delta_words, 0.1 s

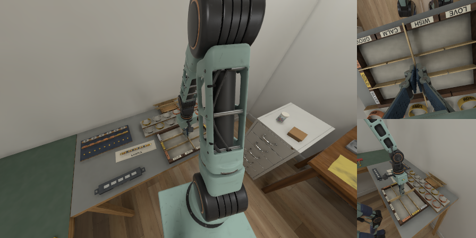R 51 626 422, 5 100 3, -89 6 -44, 2. Camera 683, 0 75 66, 100 0 0

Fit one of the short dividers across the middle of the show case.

R down 7 tipaway 0 close 2
